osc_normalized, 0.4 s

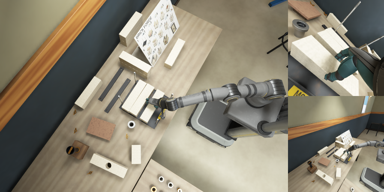R 609 382 80, 0 5 -100, 100 0 0, 51, tips 14 5 105, 18 69 106, 4 69 106. Base. Camera 522 636 1243, 14 -23 -96, -86 -51 0

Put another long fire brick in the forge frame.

[-0.002, 0.003, -0.011, 0.000, 0.000, 0.000, -0.32, -0.012, -0.201, 0.032, 0.002, 0.130, 0.020, -0.001, 0.079, 0.015, 0.000, 0.000, 0.000]
